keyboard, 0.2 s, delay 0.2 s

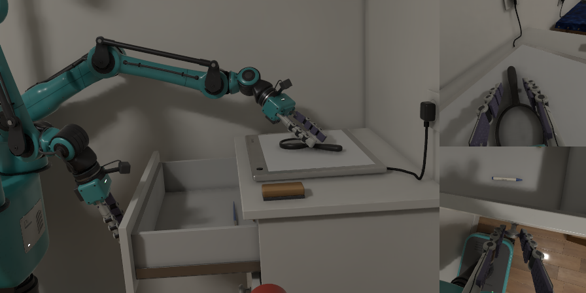R -272 505 1207, 32 93 17, 0 18 -98, 33. L 232 357 1411, 63 57 -53, -64 0 -77, 47. Camera 567, -2 25 97, 100 7 0

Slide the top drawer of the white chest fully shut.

R> x10 L> a42 r20 w7
